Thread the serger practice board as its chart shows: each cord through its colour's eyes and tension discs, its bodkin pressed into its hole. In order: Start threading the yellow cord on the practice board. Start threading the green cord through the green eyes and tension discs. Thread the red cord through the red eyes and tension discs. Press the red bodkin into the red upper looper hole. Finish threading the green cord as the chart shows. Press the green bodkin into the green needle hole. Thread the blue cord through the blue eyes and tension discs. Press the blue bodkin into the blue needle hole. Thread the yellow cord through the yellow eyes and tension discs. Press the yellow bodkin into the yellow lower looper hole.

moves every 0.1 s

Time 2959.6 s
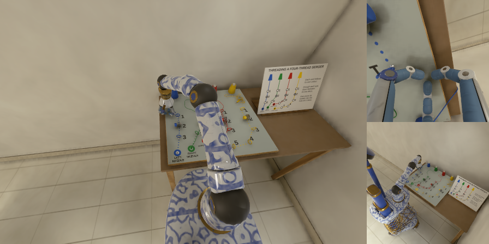C551 R474670400500600500423500563016t500484632i514508633m486507632e517580337 E494551

R500495500
R500490500
R501491500
R501497500
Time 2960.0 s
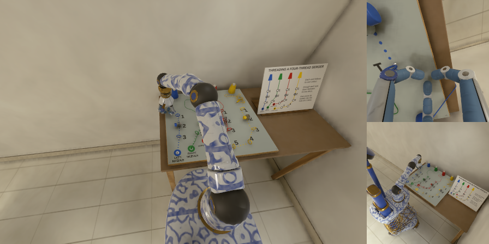C551 R475667400500600500423500563016t500484632i514508633m486507632e517578336 E494551

R500505500
R500510500
R500508500
hold
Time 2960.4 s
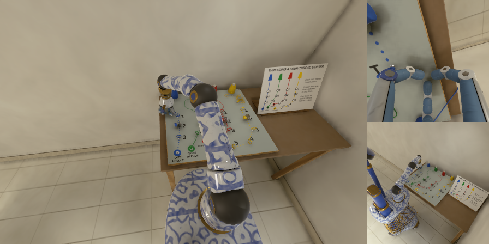C551 R475670400500600500423500563016t500484632i514508633m486507632e517580337 E494551

hold
hold
hold
hold
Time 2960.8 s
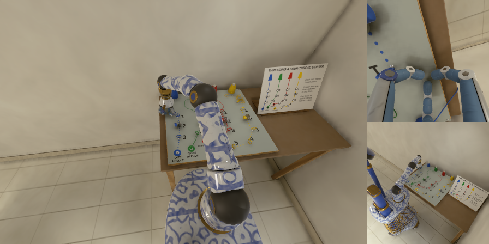C551 R475670400500600500423500563016t500484632i514508633m486507632e517580337 E494551

R500499500
R500494500
R500489500
R500492500
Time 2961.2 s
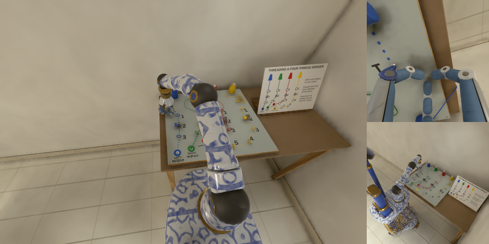C551 R474668400500600500423500563016t500484632i514508633m486507632e517579337 E494551

R500498500
R500505500
R500510500
R500507500
